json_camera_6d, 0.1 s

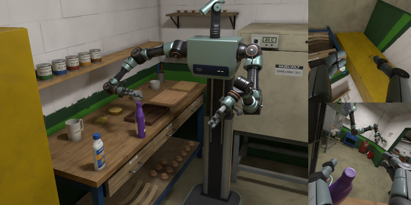R -122 -53 1983, 84 21 -51, -47 -19 -86, 108, tips 0 -63 145, 12 62 147, -12 62 147. L 274 95 1393, -64 76 -8, -15 -23 -96, 66, tips 0 42 146, 12 -41 147, -12 -41 147. Camera 947, -4 -94 -35
{"right": {"position": [-0.122, -0.053, 1.983], "rotation": [0.273, -0.960, 0.060, -0.474, -0.189, -0.860], "gripper": 0.108, "thumb": [0.000, -0.063, 0.145], "index": [0.012, 0.062, 0.147], "middle": [-0.012, 0.062, 0.147]}, "left": {"position": [0.274, 0.095, 1.393], "rotation": [0.753, 0.605, -0.258, -0.148, -0.226, -0.963], "gripper": 0.066, "thumb": [0.000, 0.042, 0.146], "index": [0.012, -0.041, 0.147], "middle": [-0.012, -0.041, 0.147]}}

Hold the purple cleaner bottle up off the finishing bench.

{"right": {"position": [-0.128, -0.014, 2.039], "rotation": [0.217, -0.952, -0.215, -0.722, -0.008, -0.692], "gripper": 0.108, "thumb": [0.000, -0.064, 0.145], "index": [0.012, 0.062, 0.147], "middle": [-0.012, 0.062, 0.147]}, "left": {"position": [0.234, 0.115, 1.401], "rotation": [0.798, 0.555, -0.235, -0.283, 0.000, -0.959], "gripper": 0.065, "thumb": [0.000, 0.042, 0.146], "index": [0.012, -0.041, 0.147], "middle": [-0.012, -0.041, 0.147]}}
